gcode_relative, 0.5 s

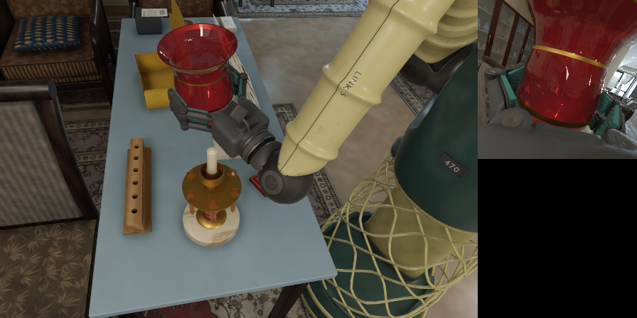R 637 -331 399, 14 -98 15, -99 -12 12, 102. Base. Camera 850 91 747, -40 -52 -76, -84 53 7

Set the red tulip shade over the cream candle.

G91 G1 X7.3 Y39.6 Z-13.0 A0.1 B-6.1 C3.0 S92.2
